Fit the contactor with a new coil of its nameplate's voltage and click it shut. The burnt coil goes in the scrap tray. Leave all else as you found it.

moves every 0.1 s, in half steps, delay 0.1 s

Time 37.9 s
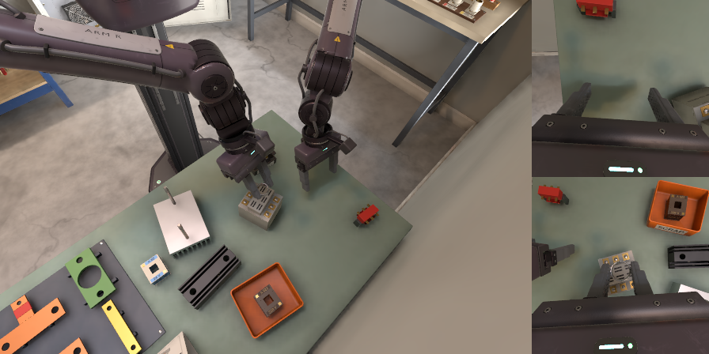C561 R503636323537588469437500423030e415541319 L543657339521593471420500440086e546558424

R490522601500488500500 L563498462498502499500
R490530601502488500500e540518519 L561500462
R489536599502488500500 L559500465
R489540591500488500500 L552498469
R488542579500490500500 L545498473
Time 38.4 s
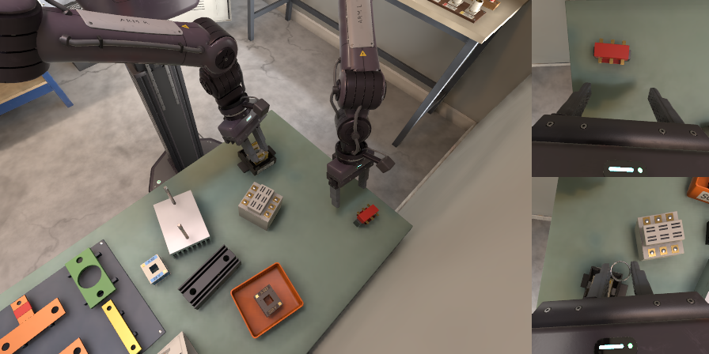C561 R501643351540588474446500416030e425545324 L561657328521593470419499441086e542559416

R491534558500492500500 L534498479
R495524538 L521498487500500498500
R497510519 L509498494
R495502505
hold
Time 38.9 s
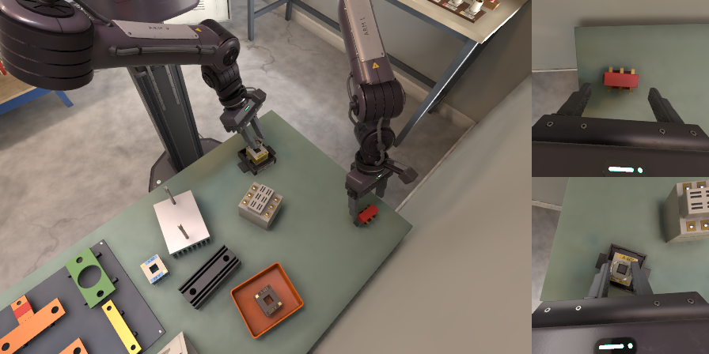C561 R500651365541588476451499413030e433552329 L571658322522593470419500441086e537561410

hold
L498496500
hold
R500500498
R501500498
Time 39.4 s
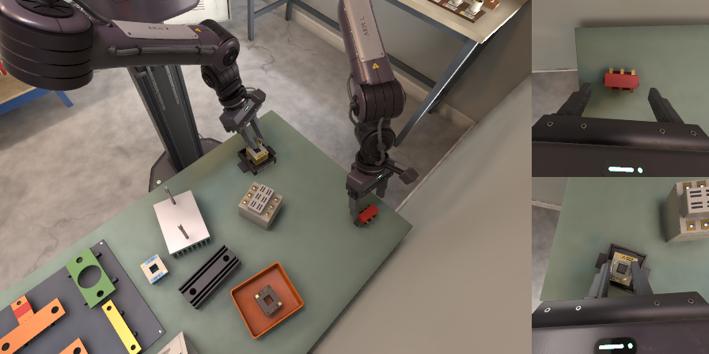C561 R500651365541588477451500413030e433552329 L571658322522593470419500441086e537561410

hold
hold
R496500499 L497500503
R498514499 L501514498
R498528499 L504530491
R498528499 L504542484
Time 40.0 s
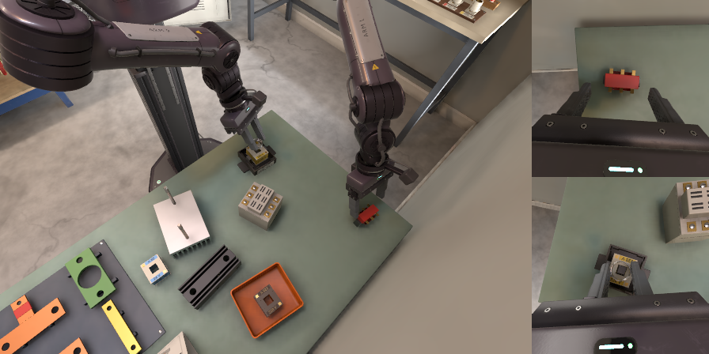C561 R500653365541588477451499413030e433553329 L571659322522593470419500441086e536562409

R496520501500500500517 L508544484500500500474
R496510501 L506534490
L501518496
L498504500
hold
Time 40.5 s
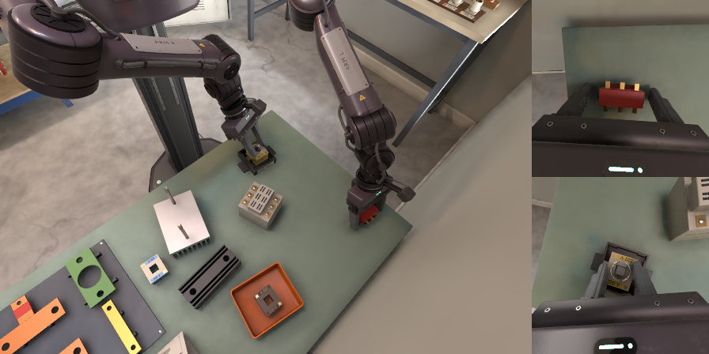C561 R500658364541588476451499413044e433556330 L574670318521593470419499441086e522573398

hold
hold
hold
R498500500
hold
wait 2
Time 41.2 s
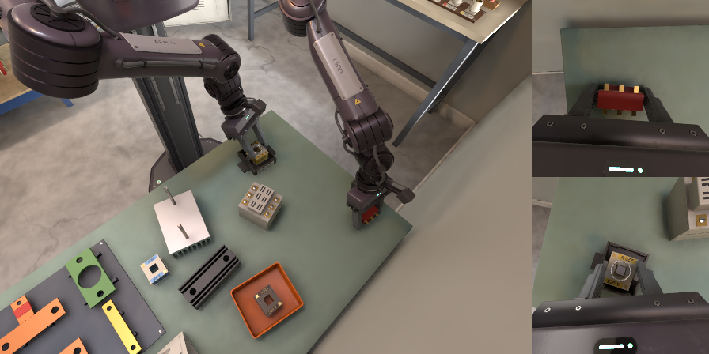C561 R500658364541588477451499413047e433556330 L574670317522593470419500441066e520574396

hold
R496486501 L494480510
R494472499500500500540 L493462512
R492466494500500500540 L490446525
R493466487500500500540 L483444541
R494466477500500502540 L479442550e563468571
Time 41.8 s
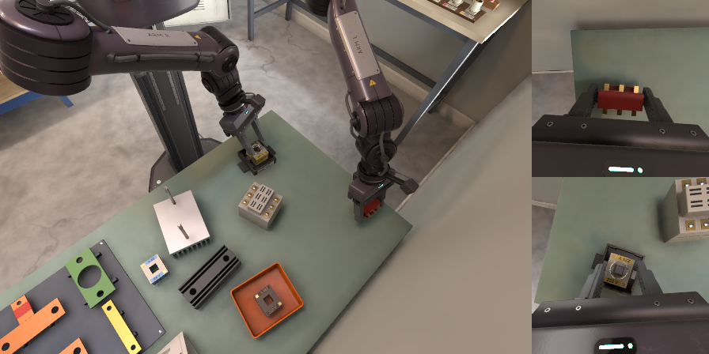C561 R499652363541588477451500413048e431552328 L573661322522593470419500441066e536564409

R495464462502500501540e472466480 L470442563500500500500e556472579
R493464448502500501539 L460444574e550468585
R495472437501500504500 L446452575e537472577
R495482431501500504500 L435462571500500502500e527478568
R496490427503500503500 L425470566
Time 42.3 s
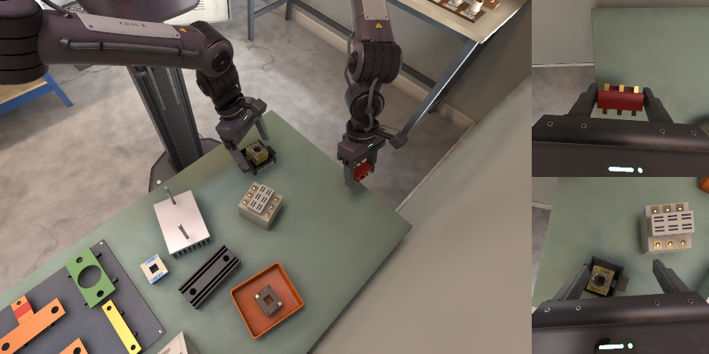C561 R499644350538590478451499413101e424545323 L564648339523592469420500441066e548557429

R497498429503500503500 L418476561
R496504433503500503500 L413482558
R495508439501500504500 L410486555502498501500
R495512448501500504500 L408490551
R498514457 L404496546
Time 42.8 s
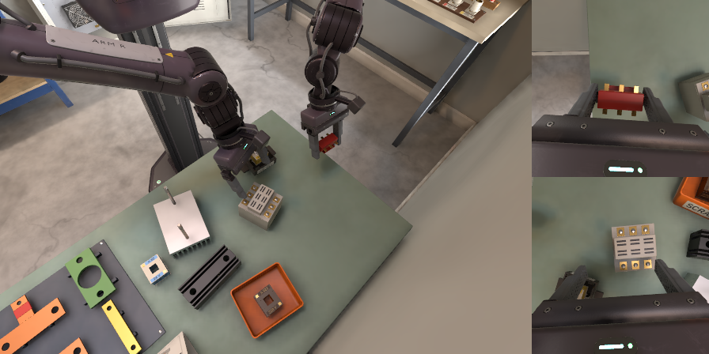C561 R498645331535592480451499413102e415543319 L542642355522593470420500440066e551554443

R496512468 L400502539500500500500e498504482
R495508481500500500500 L398510529e494496458
R496504493 L399518523
L404522513
L411528505
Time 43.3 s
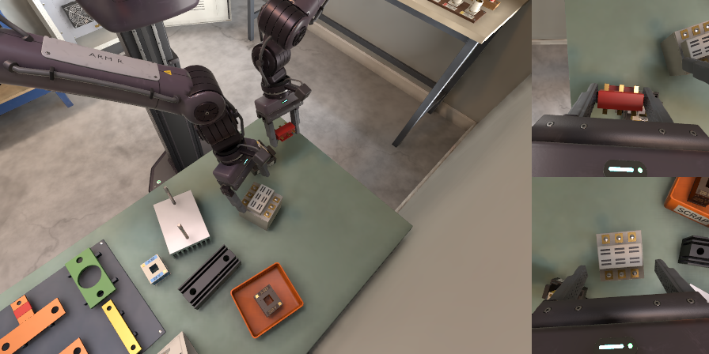C561 R498648325534592481451500413102e413545318 L515645364523593470420500440066e550555436

L423528498500498502500
R498498500 L445522495
L467512498
L486504501
hold
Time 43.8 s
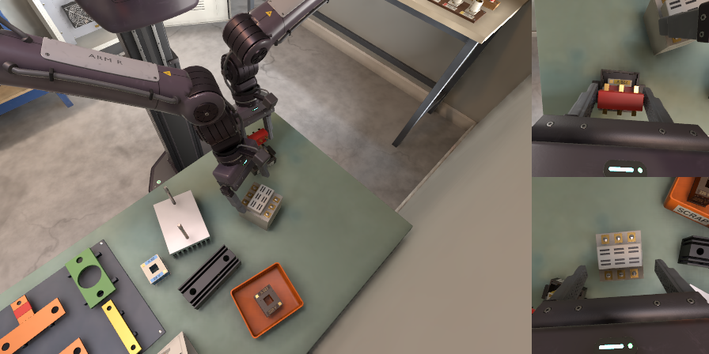C561 R498648325534592480451500413102e414545318 L500651363522593470421499439066e544562421

hold
hold
hold
R504512499 L498510500
R509528496 L498522500
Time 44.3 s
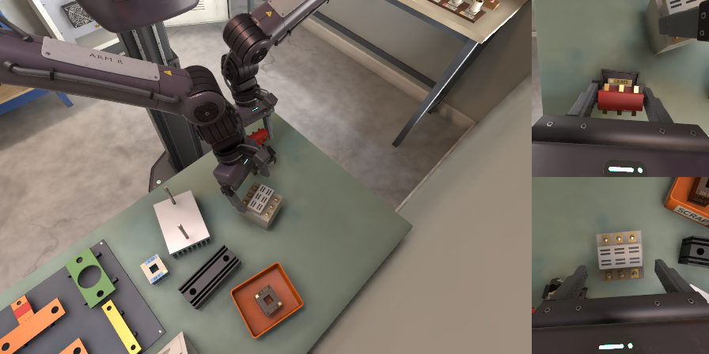C561 R498648325534592480451500413102e414545318 L500651363522593470421499439066e544562421

R515544492 L500526502
R520550489 L500520502
R516546490 L500514502
R513536493 L497510503
R507526494 L497510503
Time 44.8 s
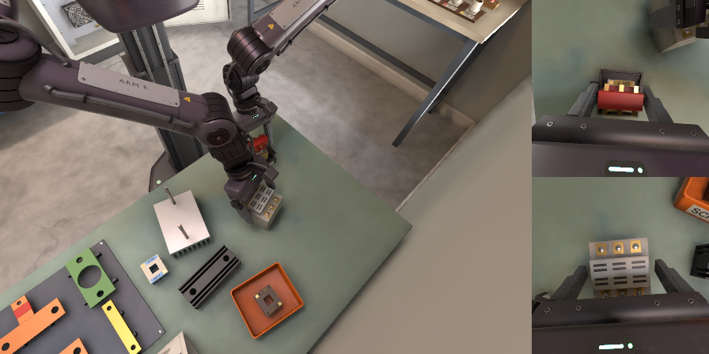C561 R503661322534592480451499413102e420554321 L501658363522593470421499439066e544565422

R503518497 L496508501
R500508500 L498504500
hold
R498498500
hold
R498500500500500500468 L498500500500500500520
hold
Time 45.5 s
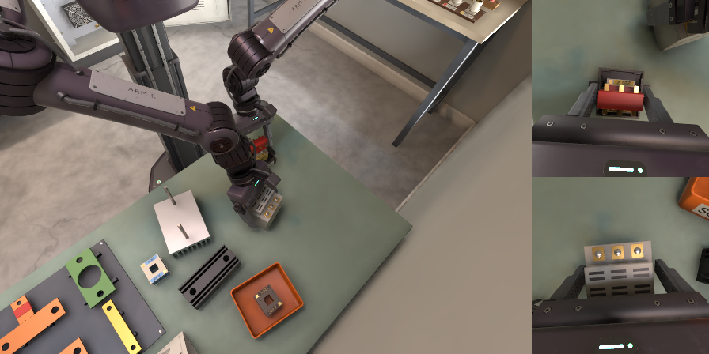C561 R504664321534592480451500413102e421556321 L500659363522593470421499439066e543566422

hold
hold
hold
hold
hold
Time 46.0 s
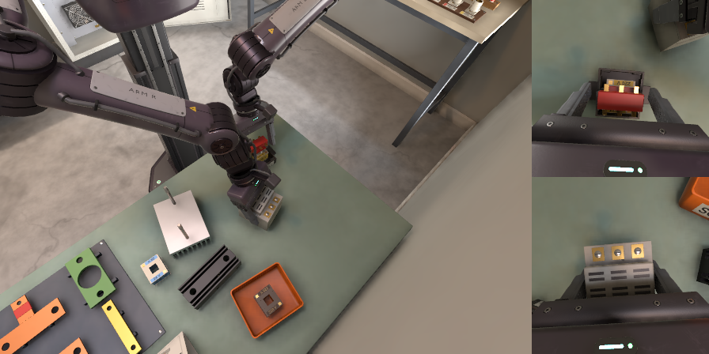C561 R504664321534592480451500413080e421556321 L501659363522593470421499439086e543566422

hold
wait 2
R499478502 L497480505e499486494
R499454502e497468495 L496458509
R497430503 L503438514
R496416509 L517428520e515448521
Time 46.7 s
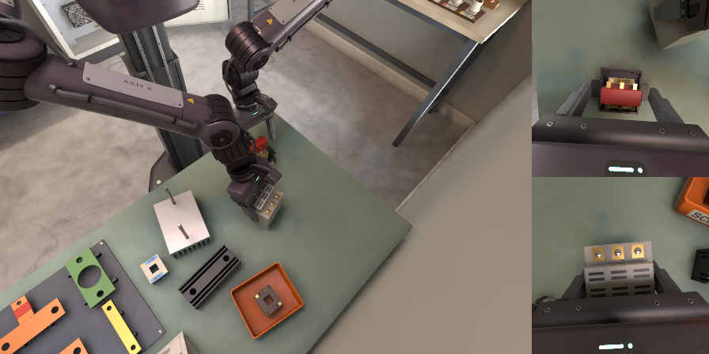C561 R504656322534592480451500413080e419550320 L501651365522593470421499439086e545561423

R494408524500504500500 L546436528e526434549
R490412544500510500500 L572448532
R487428565500516502500 L585454535
R486444584500520502500 L587454536500502500500
R482460595500522500500 L585454535
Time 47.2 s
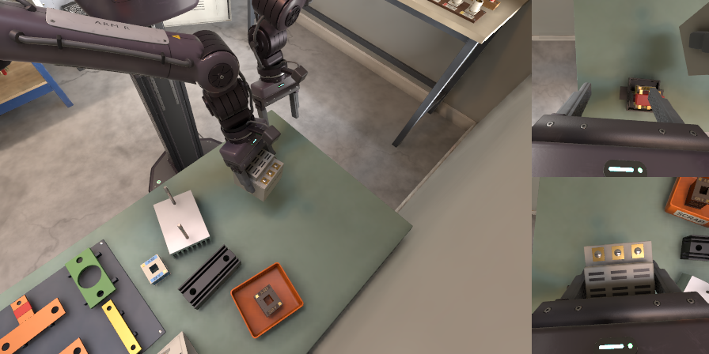C561 R502636333532592478443500418080e418540320 L518638372522593470421499439086e551550440

R479474600500524500500 L582456533
R477490598500524500500 L577456530
R477506598500522500500e570496551 L571460528501500498500
R479524592500522500500e575486564 L552468520
R480534579500520500500e570486569 L534478514
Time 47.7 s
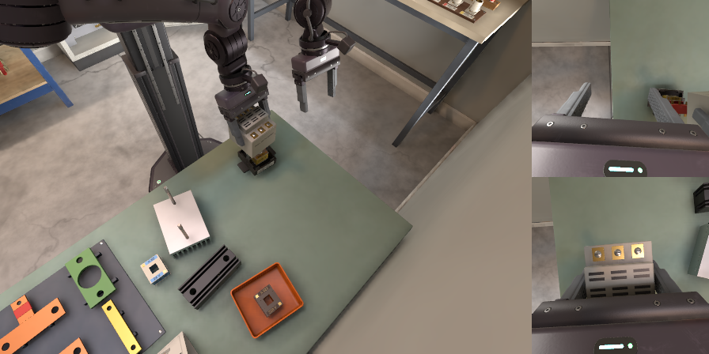C561 R497633360527592471427500432080e432538329 L539626381522593470420499440086e551547467

R485532557500514500500e550500552 L516490506500500500500
R490524533500508500500e530512532
R491512515
hold
R496498501 L496498501
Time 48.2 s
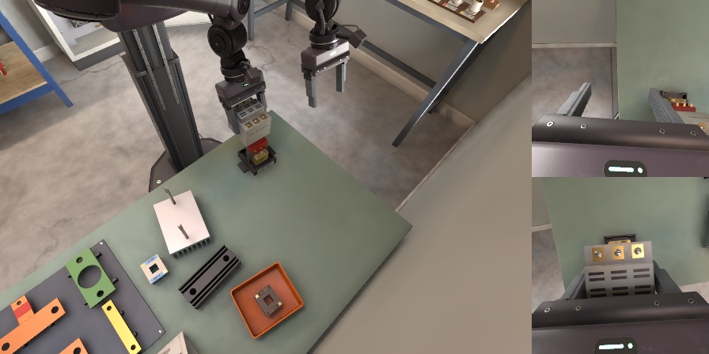C561 R494640371524592468421499439080e443537341 L543624382522593470420499440086e550547471

hold
hold
hold
hold
R496498501
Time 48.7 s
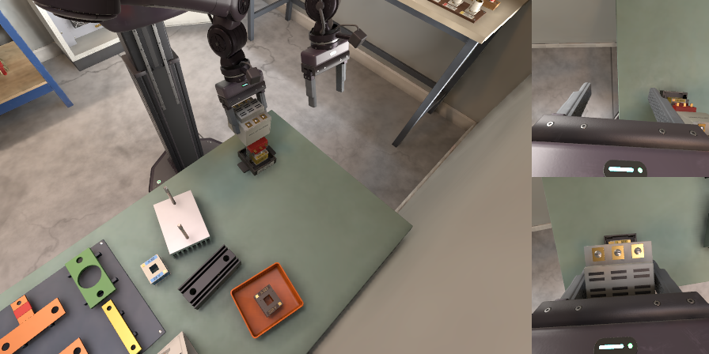C561 R495640371524592468421499439080e443538341 L543625382522593470420499440086e550547472

hold
hold
hold
R509500485
R520502471
R524510463
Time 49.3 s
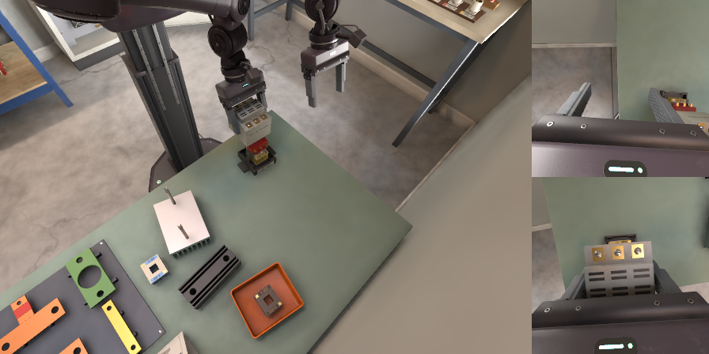C561 R496640369524592468421499439080e443538340 L543624382522593470420499440086e550547472

R522520466
R511538479
R502552493
R499550502e507544502
R497538503e501546496
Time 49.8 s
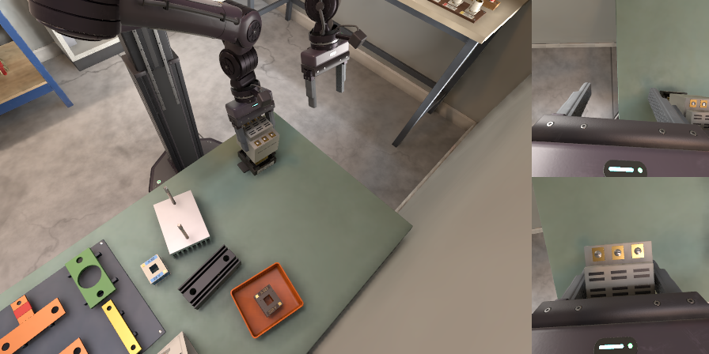C561 R501649363523592469421499439080e443543340 L543625382522593470420499440086e550547472

R496526501e499536494
R496518499e500520500 Le501492496
R496514499
R496512501
R497508503
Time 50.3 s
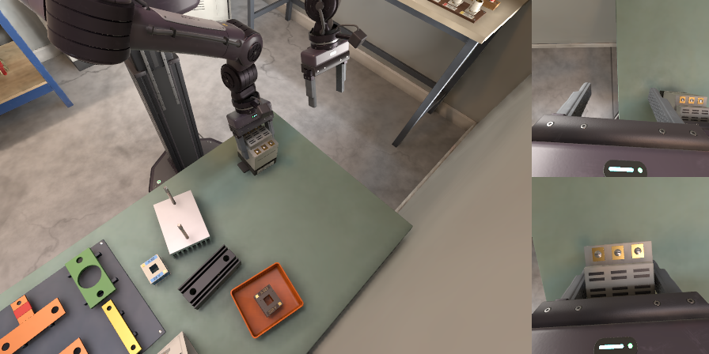C561 R501657363524592468421499439080e443551339 L543624382522593470420499440086e550546471

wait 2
R497502503
R497508503
R496514501
R496516501
R496518501
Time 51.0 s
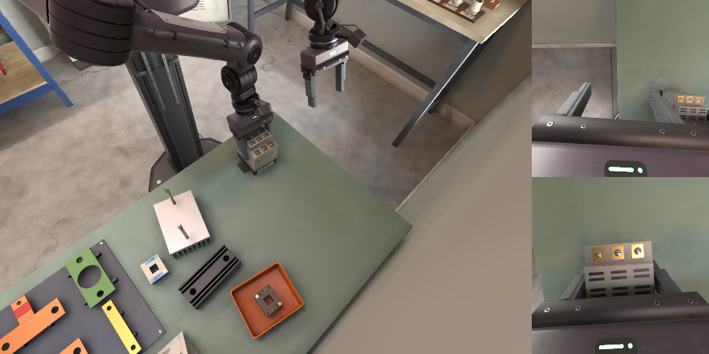C561 R501658363524592468421499439080e443552340 L543624382522593470420499440086e550546471

R496520501
hold
hold
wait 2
R497506503e495518495
R497494503e489522490
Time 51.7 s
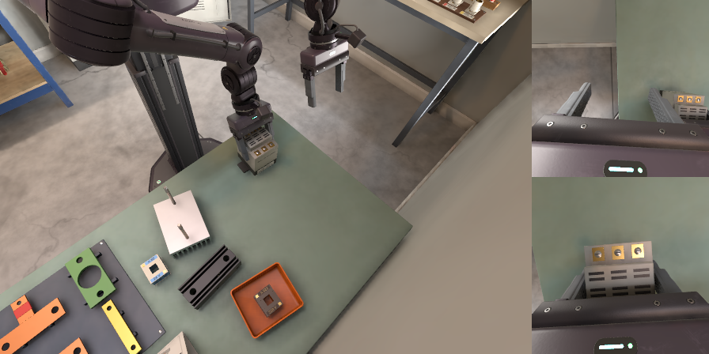C561 R501658363524592468421499439080e443552339 L543624382522593470420499440086e550546471

R497486503
R496482501
R496482501
hold
hold
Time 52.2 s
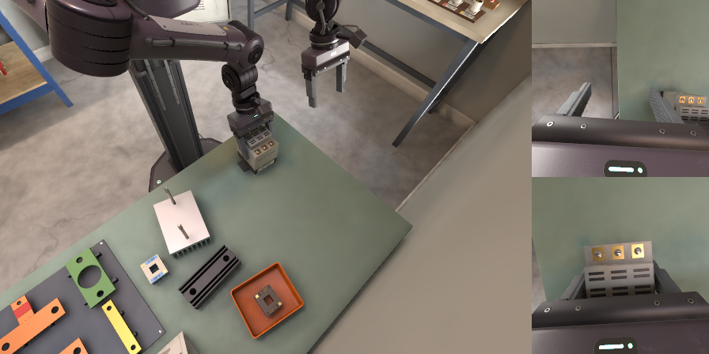C561 R501657363523592469421499439080e442554338 L543624382522593470420499440086e550546472

hold
R498498500
R498502500500500500522
hold
hold
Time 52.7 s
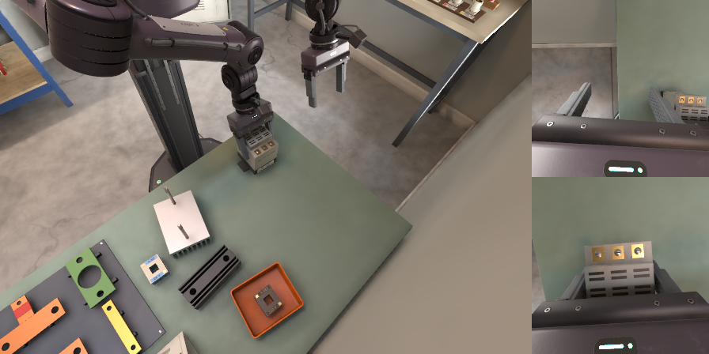C561 R501657363523592469421499439080e442554338 L543625382522593470420499440086e550545471

R495494503
hold
hold
R498498500
R495484503
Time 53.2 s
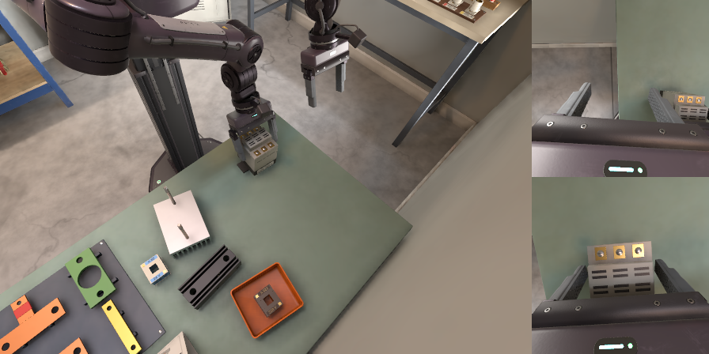C561 R501657363524592468421499439102e442554338 L543624382522593470420499440086e550545471

R491466506
R490446509
R488428511
R489422513e499438502
R489428513e503420514
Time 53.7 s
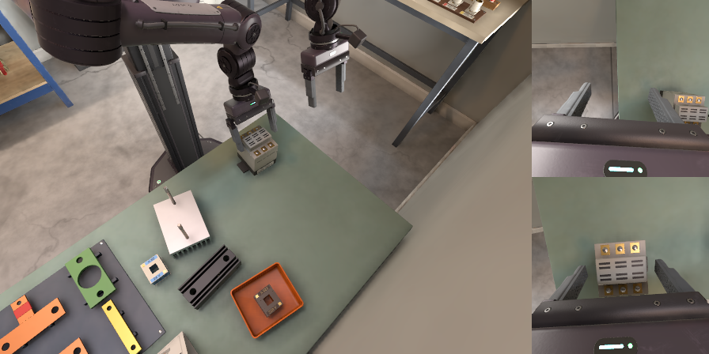C561 R499645365524592469421499439102e441548336 L543624382522593470420499440086e550545471

R490444511e502430516
R492462508e498458509
R495482503
hold
hold
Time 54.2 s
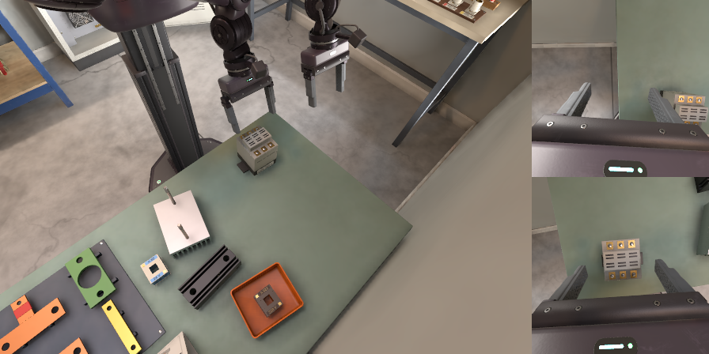C561 R497632367523592469421499439102e441534339 L543625382522593470420499440086e550545471

hold
hold
hold
hold
hold
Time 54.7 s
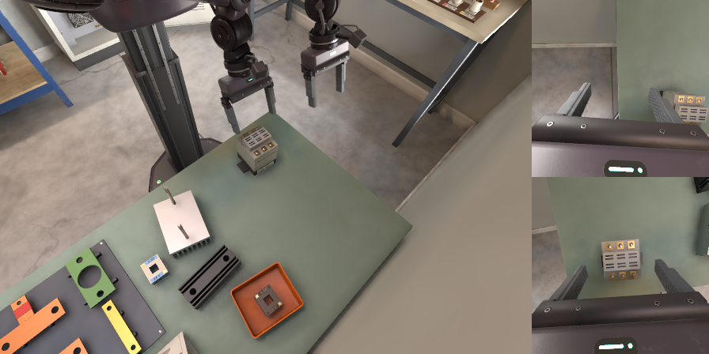C561 R498632367523592469421499439102e441534339 L543624382522593470420499440086e550545471

hold
hold
hold
hold
hold
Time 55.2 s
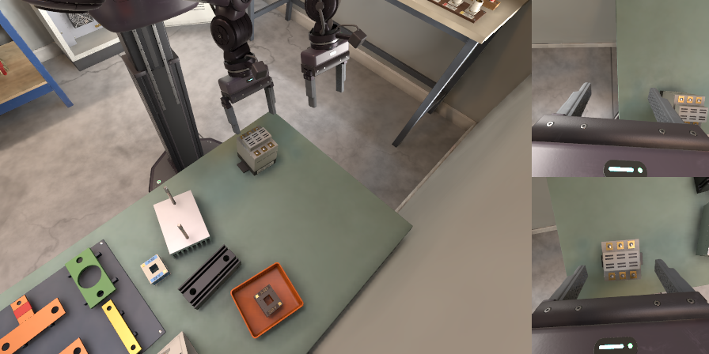C561 R498632367523592469421499439102e441534339 L543624382522593470420499440086e550545471

done
